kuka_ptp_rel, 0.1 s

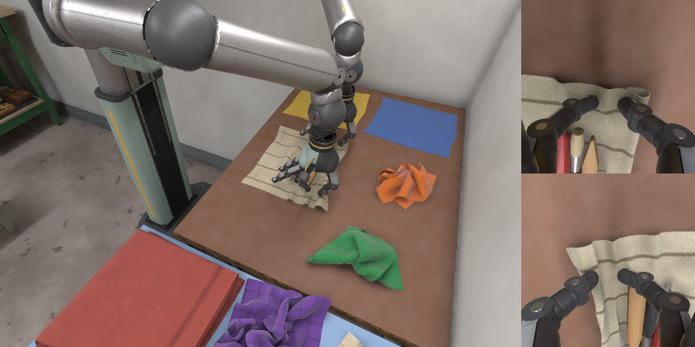R joints 98 16 -120 79 -64 13 -26, 594 -112 839, 0 -1 -100, -100 -1 0, 18, tips 0 -19 145, 23 102 129, 0 17 146, -23 102 129. L joints 97 19 -121 84 -63 9 -24, 576 130 823, 1 1 -100, 100 1 1, 18, tips 0 19 145, 23 -101 130, 0 -17 147, -23 -102 129. Torso joints 717. Base. Camera 726 -655 1429, -34 63 -70, 89 45 -2

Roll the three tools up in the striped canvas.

R: GRIP(18.5)
L: PTP_REL {A1 -0.15, A2 0.01, A3 -0.06, A4 -0.08, A5 0.11, A6 -0.09, A7 -0.07}
L: GRIP(19.1)
